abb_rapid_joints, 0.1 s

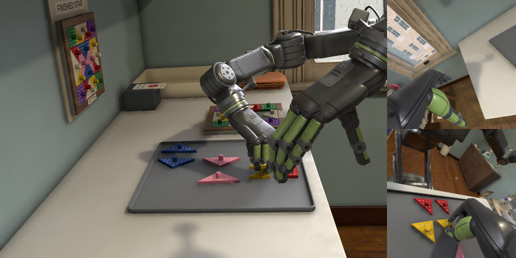R joints 81 25 -85 70 119 -87 -89, 477 -77 788, 0 0 -100, -66 75 0, 2, tips 15 34 125, 16 59 126, 6 43 74, -10 40 66, -21 39 59. L joints 69 59 -38 109 65 -96 35, 498 317 971, 0 0 -100, -100 0 0, 96, tips 15 12 123, 21 -106 124, 4 -106 125, -13 -107 122, -28 -104 102. Torso joints 286. Base. Camera 709 846 1223, -8 -94 -33, -99 11 -8
T_ROB_R: MoveAbsJ [80.7,25.2,-85.3,69.6,118.9,-86.5,-89.4], vmax, fine, tool0;
T_ROB_R: g_MoveTo 2.2;
T_ROB_R: Set_thumb [14.9,34.1,124.6];
T_ROB_R: Set_index [15.6,59.1,126.0];
T_ROB_R: Set_middle [6.5,43.4,73.8];
T_ROB_R: Set_ring [-9.8,40.0,66.2];
T_ROB_R: Set_little [-21.1,38.7,59.4];
T_ROB_L: MoveAbsJ [69.4,59.1,-38.2,108.6,65.1,-96.4,35.4], vmax, fine, tool0;
T_ROB_L: g_MoveTo 96.0;
T_ROB_L: Set_thumb [15.0,12.0,123.1];
T_ROB_L: Set_index [21.1,-105.6,124.2];
T_ROB_L: Set_middle [4.0,-106.2,125.3];
T_ROB_L: Set_ring [-12.6,-106.9,121.5];
T_ROB_L: Set_little [-28.1,-104.4,102.2];
Set_torso [286.3];
Set_base [0.0,0.0,0.0];

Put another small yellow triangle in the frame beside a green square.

T_ROB_R: g_MoveTo 0.6;
T_ROB_R: Set_thumb [15.9,38.1,122.6];
T_ROB_R: Set_index [16.6,54.1,123.9];
T_ROB_R: Set_middle [6.4,43.4,73.9];
T_ROB_R: Set_ring [-9.8,40.0,65.2];
T_ROB_R: Set_little [-20.7,38.7,59.3];
